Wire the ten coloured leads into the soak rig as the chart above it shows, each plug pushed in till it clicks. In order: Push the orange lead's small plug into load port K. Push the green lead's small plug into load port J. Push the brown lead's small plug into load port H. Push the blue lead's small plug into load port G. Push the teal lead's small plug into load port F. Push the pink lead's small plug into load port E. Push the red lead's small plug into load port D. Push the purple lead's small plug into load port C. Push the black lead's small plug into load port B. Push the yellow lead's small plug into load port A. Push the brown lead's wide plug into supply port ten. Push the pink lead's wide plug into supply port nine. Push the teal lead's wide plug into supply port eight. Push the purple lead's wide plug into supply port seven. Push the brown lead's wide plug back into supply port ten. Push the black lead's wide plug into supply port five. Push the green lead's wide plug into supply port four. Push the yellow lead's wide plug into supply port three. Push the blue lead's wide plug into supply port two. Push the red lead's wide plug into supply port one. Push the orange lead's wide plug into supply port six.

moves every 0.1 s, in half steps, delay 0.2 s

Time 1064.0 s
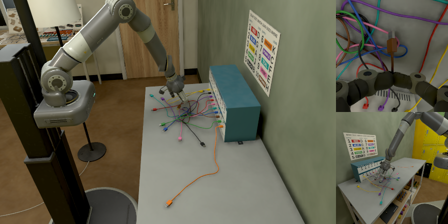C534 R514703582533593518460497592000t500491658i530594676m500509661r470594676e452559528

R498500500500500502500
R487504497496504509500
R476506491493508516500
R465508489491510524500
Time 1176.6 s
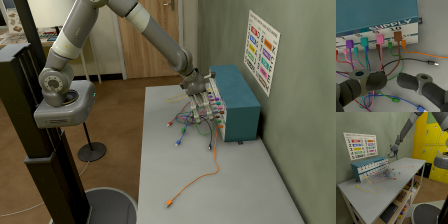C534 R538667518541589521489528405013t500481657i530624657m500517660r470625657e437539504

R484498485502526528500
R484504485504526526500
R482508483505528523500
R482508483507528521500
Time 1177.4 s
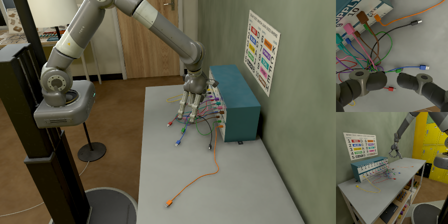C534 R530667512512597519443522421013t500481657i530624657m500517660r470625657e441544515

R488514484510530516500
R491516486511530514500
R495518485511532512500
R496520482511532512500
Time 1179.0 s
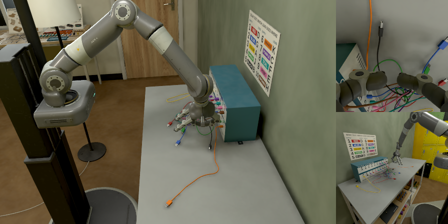C534 R535692501509595531401505514013t500481657i530624657m500517660r470625657e459563513

R534570515481512508500
R522564516487508505500
R513554514492504502500
R506542509496502501500
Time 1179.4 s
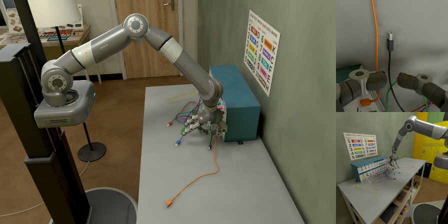C534 R543708504504598517404500526013t500481657i530624657m500517660r470625657e466580524

R503524505
R500506502498500498500
hold
hold
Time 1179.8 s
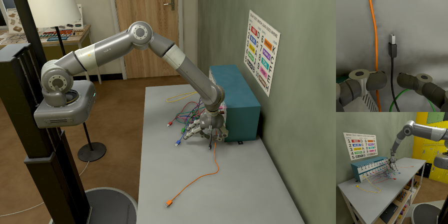C534 R545715506503599514404499528013t500481657i530624657m500517660r470625657e468589527

R496512493488498503500t500503500m500497500
R493520487477496507500t500503499i500499501m500496498r500499502
R494522491483498506500t500503500i500501500m500497500r500500501
R499518494t500503499i500498502m500495498r500498502
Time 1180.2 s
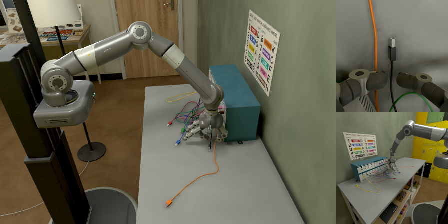C534 R544717504502600507404500527010t500482657i530624657m500516660r470625657e468589529

R498514492498500500500t500501501i500500499m500500501r500500499
R499512496t500502500i500498501m500496499r500499501
Rt500499501i500504497m500502502r500505496
Ri500503497m500502501r500505496
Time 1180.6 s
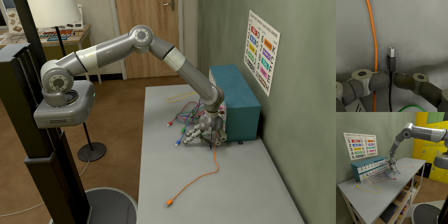C534 R543720503500600502404500526005t500484657i530621660m500512659r470621660e468594532

Rt500503500i500505495m500497501r500503497
Rt500505500i500503497r500501499
Rm500495500
Rt500504500m500495500
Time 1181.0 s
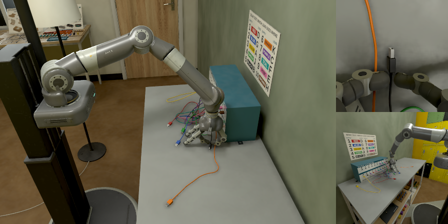C534 R543721503500600502404500526003t500485658i530620661m500511660r470624657e468595532

Rt500504500m500495500
R496494499t500504500m500495500
R493486497t500505499m500494499
R486478491t500506496i500503498m500489494r500497502
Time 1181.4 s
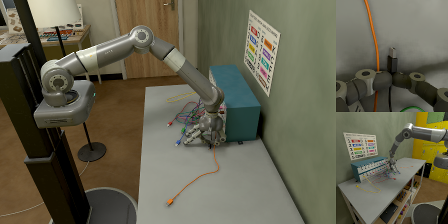C534 R543721503500600502404500526000t500489659i530620661m500508661r470625657e468595532

R481476486t500512491i500499501m500480486r500494505
R486484491t500517488i500495504m500474480r500493506
Ri500492506r500492506
Ri500492506r500492506
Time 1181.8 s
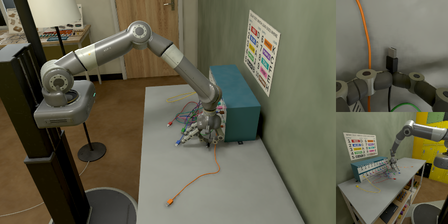C534 R540716501501600502404500526000t500489659i530621661m500507662r470621660e467590532

Ri500492506r500492506
R498498498t500515490i500492505m500476483r500492505
R489490494500502500500t500512492i500492505m500481487r500492505
R479482490498508500500t500509494m500485491r500492505
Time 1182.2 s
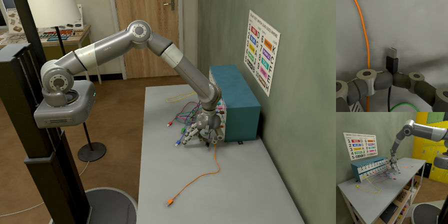C534 R540716501500600502404500526000t500490659i530611668m500507662r470611667e467589532

R470478486494518501500t500505496i500493504m500491494r500492505
R465482487493528504500t500504497i500496502m500494496r500493504
R467488491493534506500t500504497i500500499r500499500
R469496490491534506500r500503498
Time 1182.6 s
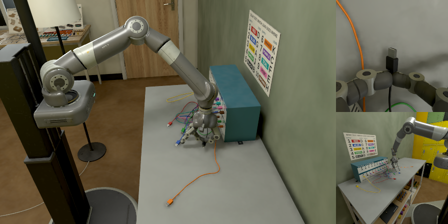C534 R535712498500600499407500536000t500489659i530602673m500507662r470602674e464585535

R469504490490534508500i500504497r500506496e490526539
R469510490488532511500i500504498r500505497e492546547
R467514491488530511500r500504498e494558546
R467520489488530513500m500493496e494564540
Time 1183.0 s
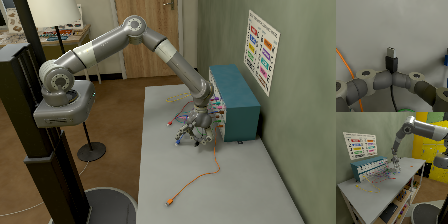C534 R527712496494600493419499559000t500489659i530604671m500508662r470604672e461587542

R466526487489530515500e493588542
R471530488490526512500i500501499e492606541
R482532494491518508500r500501499e492590528
R491528496495510505500i500502499m500494496e496558511
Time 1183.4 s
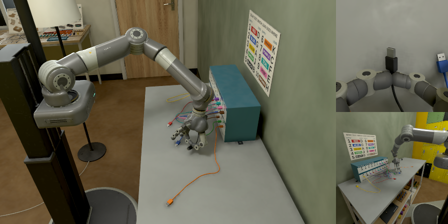C534 R520717493482598487435498576000t500489659i530607670m500508662r470607670e460602552

R495520497t500501498i500505497m500497497r500505496e500534502
R498520500t500498499i500512492m500502498r500511492e497522505
R498518502t500495499i500515489m500506499e495516507
R498516502t500495499i500512490m500506499r500509493e495514507
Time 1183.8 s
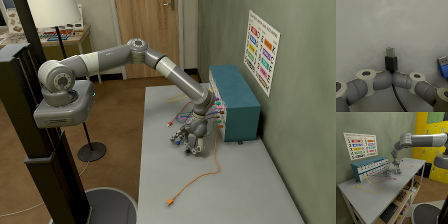C534 R518721492478597487441497581000t500489659i530610668m500508661r470612666e459616555

R498510500t500495499m500505499r500508493
R498508500t500497500r500506495
Ri500503497m500501500r500504497e490520512
Ri500503497
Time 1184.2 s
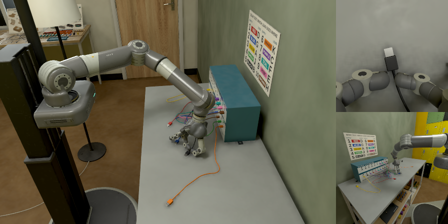C534 R518723492478597487441497581007t500484657i530621660m500514660r470625656e460618554

Rt500500501i500503497
Rm500499501r500498502
Ri500503497r500497503
Ri500503497r500496504
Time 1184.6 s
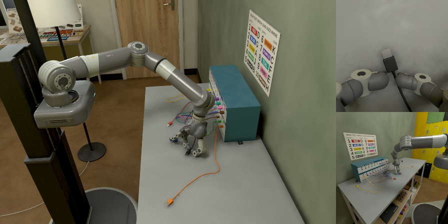C534 R518723492478597486441498581008t500483657i530619662m500515660r470629653e459620556

Ri500503497r500496504
Ri500503497r500495504
Ri500504496r500495504
Ri500505496r500495505
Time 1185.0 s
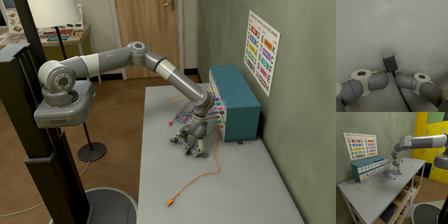C534 R518723492478597486441498581007t500483658i530616664m500514660r470628654e459620556

Ri500507494r500495505
Ri500506495
Ri500505495r500494505
Rt500501501i500505496
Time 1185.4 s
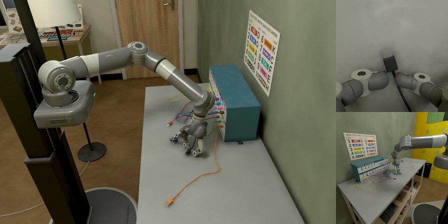C534 R518723492478597487441498581007t500483658i530619662m500514660r470626655e459620556

R498504500i500505496e492512510
R498504502t500505500m500494499r500497503e492516510
Rt500505500r500499501e493512508
Rt500505500
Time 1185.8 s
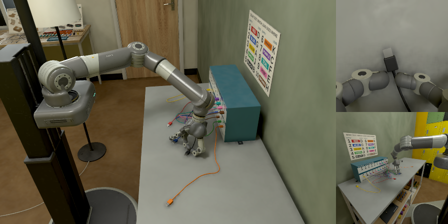C534 R518723493478597487441498581006t500484658i530622659m500514660r470625656e458620556

Rt500504500i500501499m500495500
Rt500504500m500495500
R498498500t500500499m500499500e490510512
R498490500t500506496i500497503m500490494r500498502e489514515
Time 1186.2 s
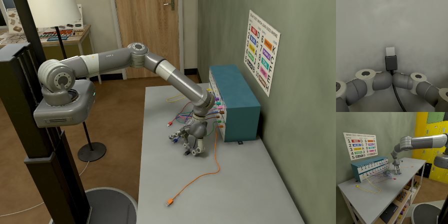C534 R518723493478597487441497581000t500489659i530624657m500509661r470625657e458621556

R500478498t500512492i500493506m500481487r500495504e490510512
R500474498t500516489i500493506m500475482r500492507e492500510
R500484500i500492506r500492506e495498505
Ri500492506r500492506
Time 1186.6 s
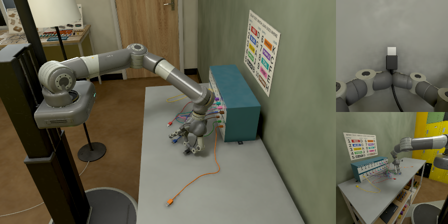C534 R518719493478597486441498581000t500489659i530620661m500509661r470620661e457623558

Ri500492506r500492506
Ri500492505r500497502
Ri500492505
Ri500493504
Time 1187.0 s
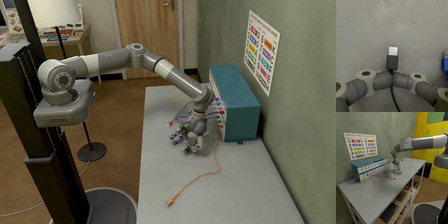C534 R518718493478597486441499581000t500489659i530611668m500509661r470608670e456623558

Ri500492504r500498501
Rr500497502
R500486500500492500500i500494503r500496502
R501462504498480502500i500494503
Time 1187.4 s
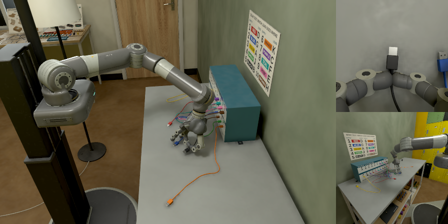C534 R518718493478597486441499580000t500489659i530601673m500509661r470607670e456623558

R500448510499472504500
R501446516497468505500r500496502
R502450518497464503500
R503452522497464503500r500495502
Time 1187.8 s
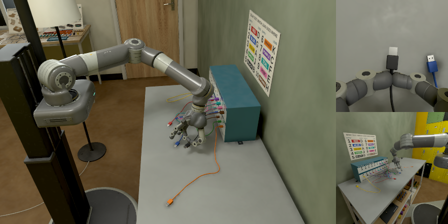C534 R518710494479596482428498570000t500489659i530595676m500509661r470604672e455617561

R503456522495464503500
R503460524495464503500r500496502
R504462526497464503500r500496502
R504464526495464503500
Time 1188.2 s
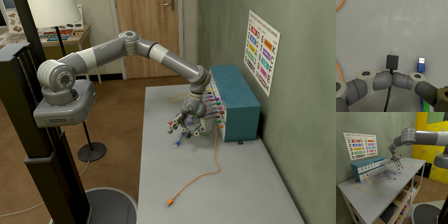C534 R519699499484595473411498546000t500489659i530595676m500508661r470598675e449609566

R504464528495464503500
R502466530497464503500
R502468530496464501500
R502470528494464501500
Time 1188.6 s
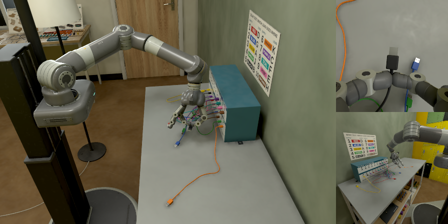C534 R520691505491594466402497520000t500489659i530595676m500508661r470595676e442603572

R502470530494464501500
R503472532494464499500
R503474532494464499500
R503474532494466499500
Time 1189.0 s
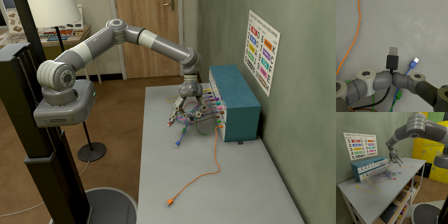C534 R521684512500592462400497491000t500489659i530595676m500508661r470595676e434597577

R505474534494466499500
R503478534494464499500
R501478535495464497500
R501480535495464497500
